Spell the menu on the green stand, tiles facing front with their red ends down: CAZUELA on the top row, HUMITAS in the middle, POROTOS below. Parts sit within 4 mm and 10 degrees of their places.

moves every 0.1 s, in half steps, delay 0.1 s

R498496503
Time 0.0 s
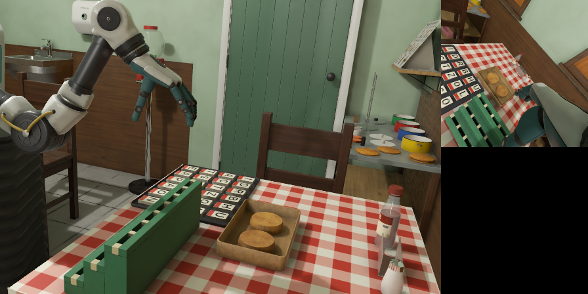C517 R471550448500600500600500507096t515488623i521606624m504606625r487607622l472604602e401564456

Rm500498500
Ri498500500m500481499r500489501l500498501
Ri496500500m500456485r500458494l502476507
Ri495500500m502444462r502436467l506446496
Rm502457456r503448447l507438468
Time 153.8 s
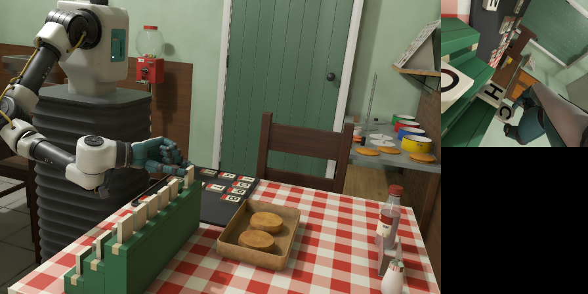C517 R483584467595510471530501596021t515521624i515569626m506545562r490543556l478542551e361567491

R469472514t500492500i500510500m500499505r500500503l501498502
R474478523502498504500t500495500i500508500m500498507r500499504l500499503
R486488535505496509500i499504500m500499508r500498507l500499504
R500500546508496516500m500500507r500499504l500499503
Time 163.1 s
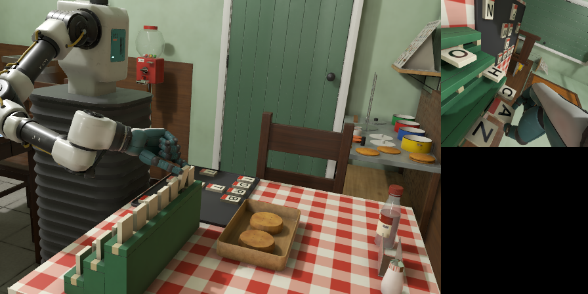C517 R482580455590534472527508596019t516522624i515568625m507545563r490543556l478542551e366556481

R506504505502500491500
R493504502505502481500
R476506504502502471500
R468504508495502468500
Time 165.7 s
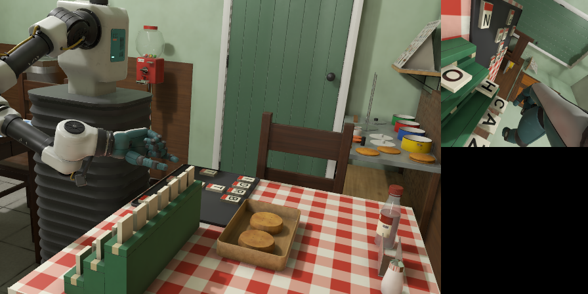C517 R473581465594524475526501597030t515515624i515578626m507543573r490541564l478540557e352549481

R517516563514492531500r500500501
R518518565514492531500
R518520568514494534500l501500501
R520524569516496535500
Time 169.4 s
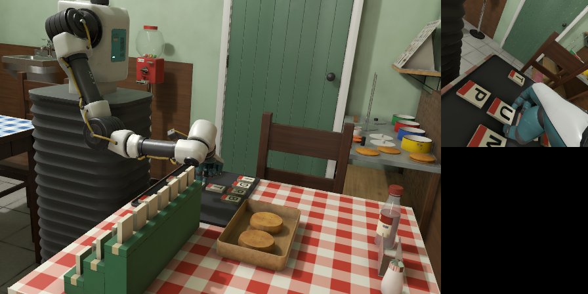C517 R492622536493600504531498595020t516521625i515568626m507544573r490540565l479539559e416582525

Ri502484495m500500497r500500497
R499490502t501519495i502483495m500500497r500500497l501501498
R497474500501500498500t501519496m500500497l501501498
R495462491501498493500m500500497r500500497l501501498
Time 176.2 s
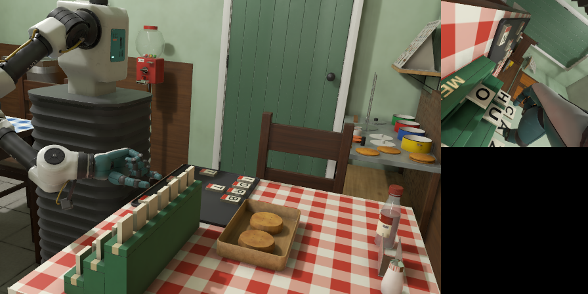C517 R462592463595512471529502596031t514515624i515578625m507543569r490540561l478540555e346552486

R510500553512494520500r500500502l501499504
R517506563515492527500m500501503r500500502
R521510567515492529500r500500502
R523512568514492531500m500500501r500500502l500500501
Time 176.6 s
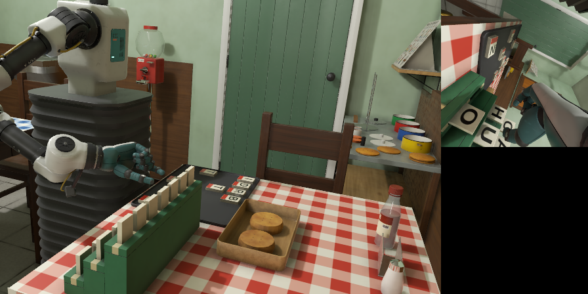C517 R464593474593529477525498597031t514515624i515578625m506544574r490540564l479539559e346551486

R522514566514492531500t501500500r500500502
R522512563514492531500
R523514561514494531500
R525516560514496534500
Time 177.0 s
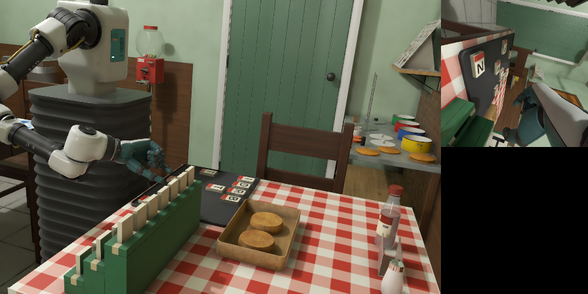C517 R468597486586549484521494598031t515515624i515578625m506544574r490540566l478539560e350557488

R526516558513496535500
R529518558513496538500
R533520556514498541500
R535520555512500543500
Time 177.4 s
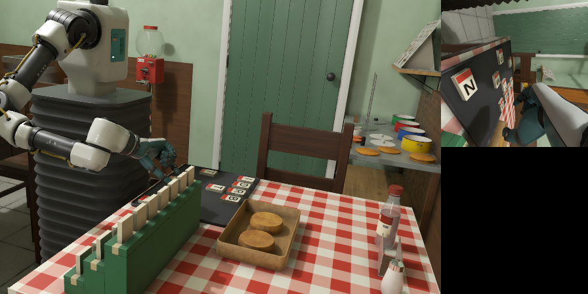C517 R473602498572569491521491597031t515515624i515578625m506544574r490540566l478539560e361567492

R537516554511502544500
R535514553508504545500
R535514553508504545500
R535514553508504545500
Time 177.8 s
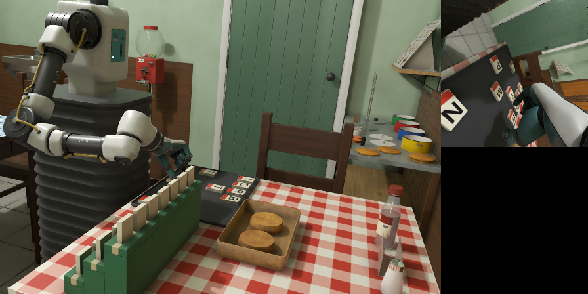C517 R479606508549587494526492596031t515515624i515578625m506544574r490540566l478539560e378577499

R535514553508504542500
R534514551507504541500
R529516548505504536500
R524518541504502531500
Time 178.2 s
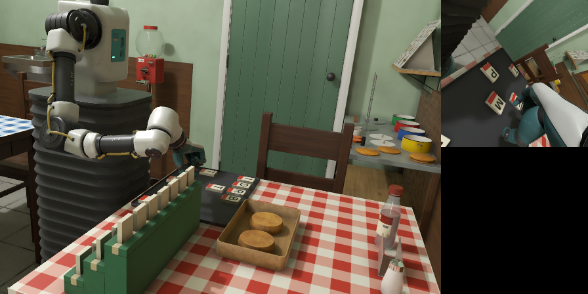C517 R485610517524597497530495595031t515515624i515578625m506544574r490540566l478539560e396582509

R517524531504502524500
R510532520502502514500
R503538510499500507500
R501526506499500502500
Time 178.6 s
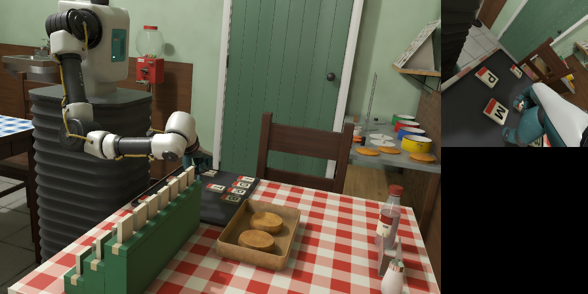C517 R487617522512599499531498595031t515515624i515578625m506544574r490540566l478539560e403583514

R499510502
hold
hold
hold
R499510504t500505500i500495500
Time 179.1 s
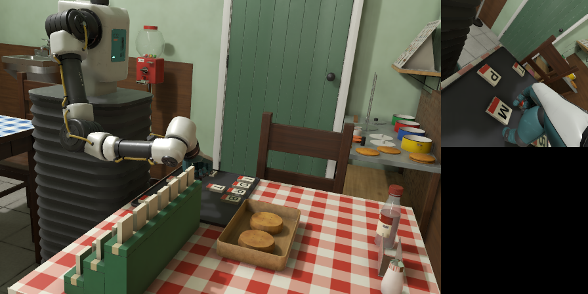C517 R487618522512599499531498595031t515515624i515578625m506544574r490540566l478539560e403583515

R499522507
R499520507t500505500i500495500
R499508504t500504500i500495500
Rt500504500i500495500
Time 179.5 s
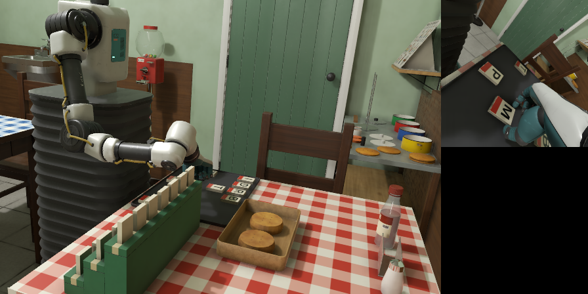C517 R487622522512599498531498595024t515519625i515573626m506543574r490540566l478539560e403583516

Rt500504500i500494500
Rt500505500i500494500
Rt500506500i500494500
Rt500504499i500496499
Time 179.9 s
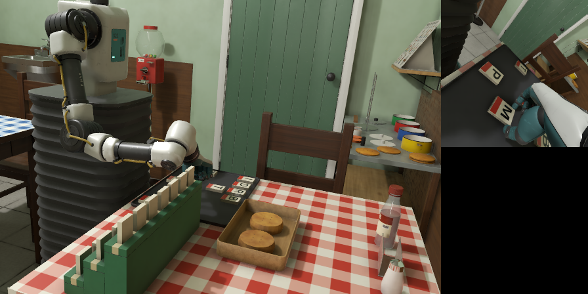C517 R487621522512599498531498595021t515520625i515568626m506543574r490540566l478539560e403583516

Rt500511497i501491497m500500498r500501498l500500498
Rt501518496i502485495m500500497r500500497l501500497
R499490502t502520495i503484495m500500497
R497474500501500498500t502519496m500500497r500500497l501501497
R495460491501500493500m500500497r500500497
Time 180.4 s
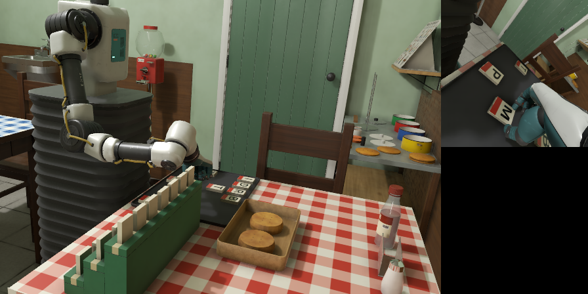C517 R487621522512599498531498595019t515521624i516567625m506544571r490540563l479539557e403583515

R486456476499498484500m500500497l501500498
R475458460497498475500i501484495m500500497r500500497l500500498
R466460449499496466500
R461460439498494460500m500500497r500501497l500500498
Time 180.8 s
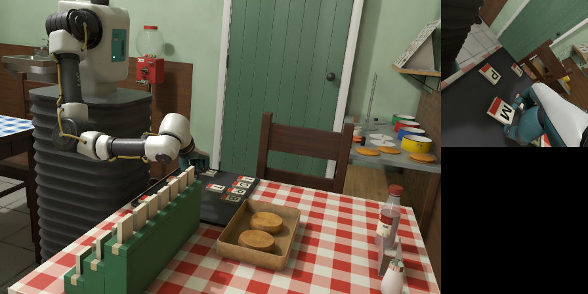C517 R484613516524597497530495595019t515521624i516567625m506544568r490540560l479540554e393581507

R460460434498494458500
R459460432496496456500m500500497r500501498l500501498
R460462434496496456500
R460462434496496456500
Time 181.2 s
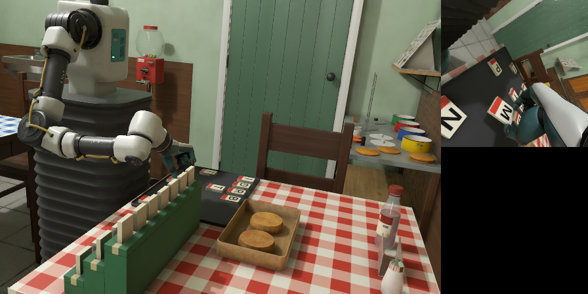C517 R478606503550587498524489596019t515521624i515567625m506544564r490541557l479540552e374573495

R460460431494498455500m500501499r499501499l500501499
R460460431493498457500
R464460429492500458500
R468464430491502460500
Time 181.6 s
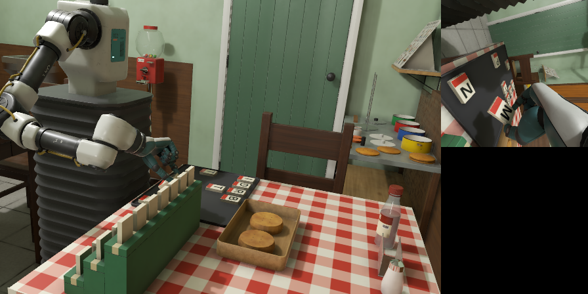C517 R471598490572569497518485597019t515521624i515567625m506544563r490542556l478542551e359560486

R472466428489504461500
R477470429488504463500
R480470424488508463500
R481474420487510462500
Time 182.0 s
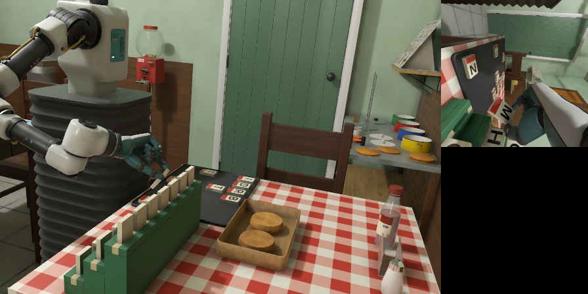C517 R466591476587549492517487598019t515521624i515567625m506545563r490542556l478542551e351548481

R480478418484514462500
R480482418483516464500
R480484424482516468500
R485490435484516472500
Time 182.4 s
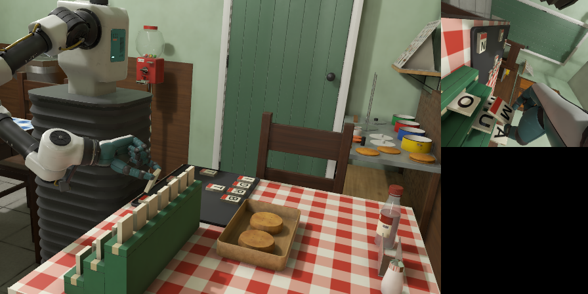C517 R463586460595525480522492597019t515521624i515567625m506545563r490542556l478542551e349544480

R492494451487516477500
R504500462489512484500
R514506475495508491500
R523516483
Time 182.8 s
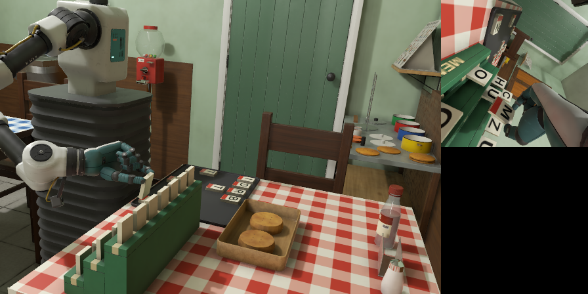C517 R462585449595510471530496595019t515521624i515567625m506545563r490542556l478542551e350551483

R529524489
R526522495
hold
hold
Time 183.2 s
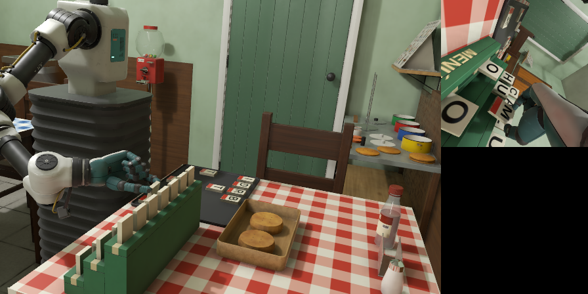C517 R467590447595509469531496595019t515521624i515567625m506545563r490542556l478542551e357561487

hold
R502504501499500502500
R504512498499500504500
R508514493
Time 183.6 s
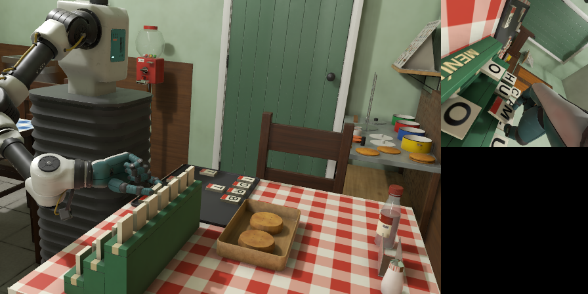C517 R467591447595510469531496595019t515521624i515567625m506545563r490542556l478542551e358562487

R509508489499500502500
R505506496491500493500
R495504506483498489500
R482504514485498491500
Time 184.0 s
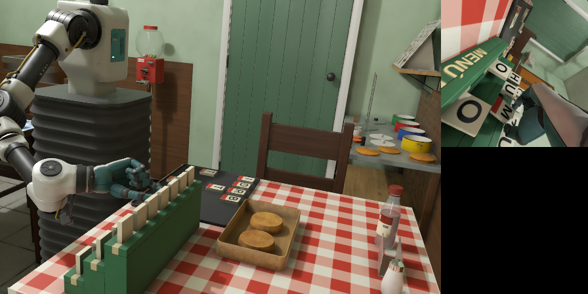C517 R468593446595507469531499595019t516521624i515567625m506545563r490542556l478542551e361564489

R472500516
R475500513
R484502511
R496508505
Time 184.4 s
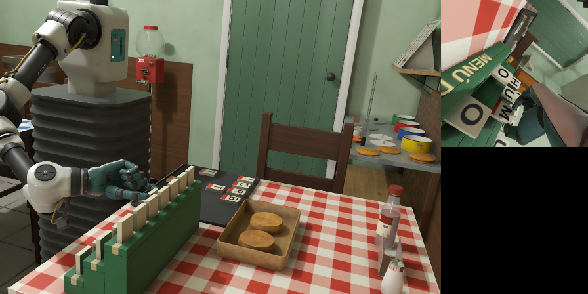C517 R464594448595503470530503595019t515521624i515567625m506545563r490542556l478542551e357562489

R503514502
R504512501
hold
hold
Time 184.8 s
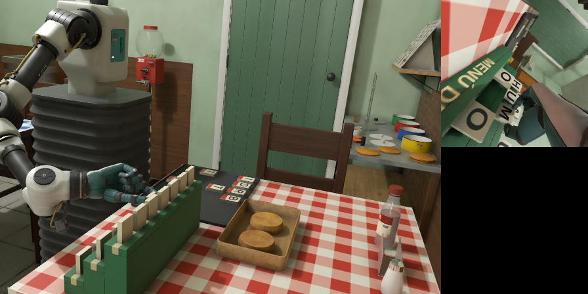C517 R464596448595503470530503595019t515522624i515567625m506545563r490542556l478542551e358565490

hold
Rt501514497i502488497r500501500
R498494503t500505499i501496499
R492490504t500499500i500501500r500499500
R487484507t500497500i500503500r500499500
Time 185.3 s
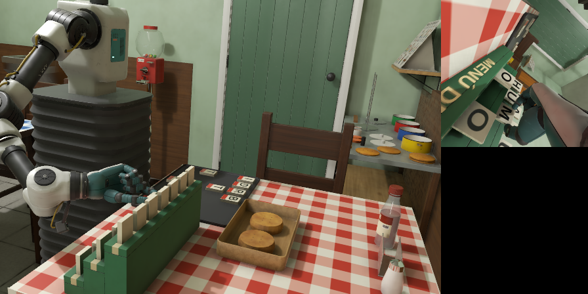C517 R463596448595503470530503595021t515521624i515568625m506545563r490542556l478542551e358564490

R476476512t500495500i500504500
R471470515t500494500i500510500m500499505r500500503l500499504
R482470524503498502500t500496500i500508500m500500506r500499504l500499503
R500472533505496506500m500500506r500499507l501498506
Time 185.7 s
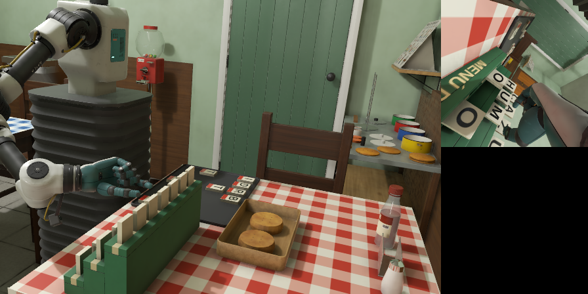C517 R459592450595504470530502595030t515516624i515576625m506544567r490541559l478541553e350556487

R525476550507492513500m500500506l501500503
R546476568509488517500m500499505r500500504l500500503
R560478582513486523500r500500502l500500502
R567480590513486525500m500500502r500500502
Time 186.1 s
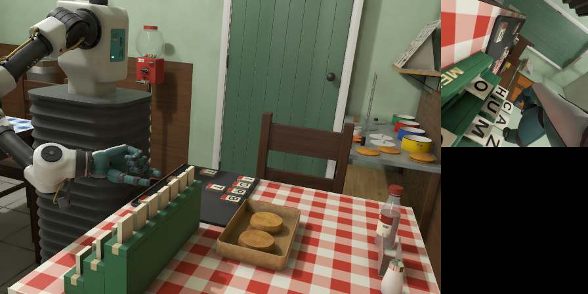C517 R466588462596516477523499597031t515515624i515578625m506543573r490540564l478540557e350553485

R567484590513486525500r500500502
R565488589513488525500l501500501
R564494587514492528500
R564502587512494530500
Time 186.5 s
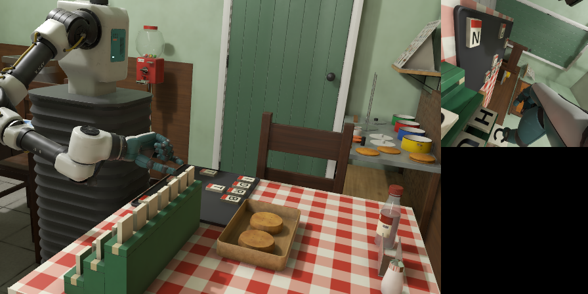C517 R478587480593534486517494598031t515515624i515578625m506544574r490540566l479540559e359563488

R570512590513494533500l500499501
R575524589513494535500
R581530588513496538500
R584534588512498540500
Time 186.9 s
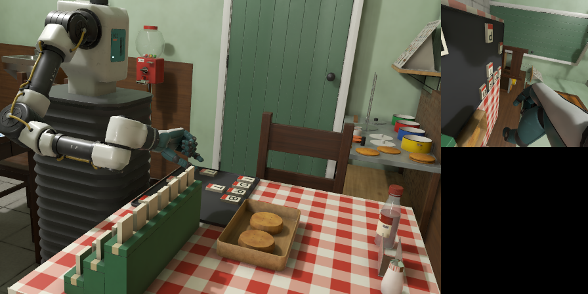C517 R492592497584554492516490598031t515515624i515578625m506544574r490540566l478539560e377575497

R585532589511500541500
R584532591510500543500
R583530592510502543500
R581528591510502543500
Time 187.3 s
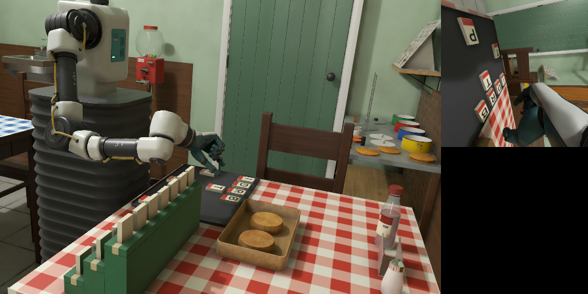C517 R508600514566575496519488597031t515515624i515578625m506544574r490540566l478539560e402581510

R580526593507504543500
R579524594507504543500
R576524597504504544500
R571522598504504544500
